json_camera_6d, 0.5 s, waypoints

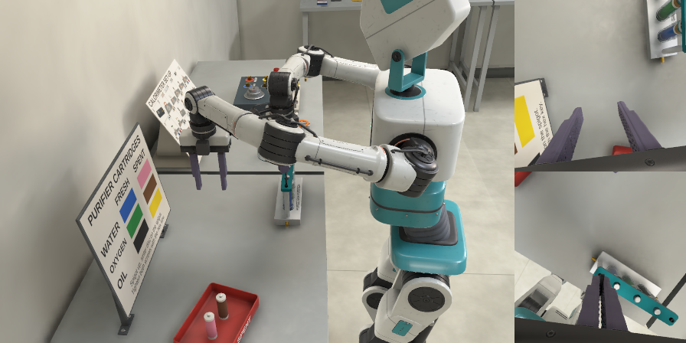R 75 -13 1441, 6 83 55, -32 -51 80, 4. L -128 36 1398, 6 83 55, 99 0 -12, 60. Base. Camera 995, -6 -83 -55
{"right": {"position": [0.075, -0.013, 1.441], "rotation": [-0.946, 0.223, -0.234, -0.318, -0.508, 0.801], "gripper": 0.004}, "left": {"position": [-0.128, 0.036, 1.398], "rotation": [0.104, -0.553, 0.827, 0.992, 0.004, -0.122], "gripper": 0.060}, "base": [0.000, 0.000, 0.000]}

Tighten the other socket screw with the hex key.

{"right": {"position": [0.077, -0.016, 1.447], "rotation": [-0.690, -0.366, 0.624, 0.721, -0.420, 0.551], "gripper": 0.000}, "left": {"position": [-0.128, 0.036, 1.398], "rotation": [0.104, -0.553, 0.827, 0.992, 0.004, -0.122], "gripper": 0.060}, "base": [0.000, 0.000, 0.000]}
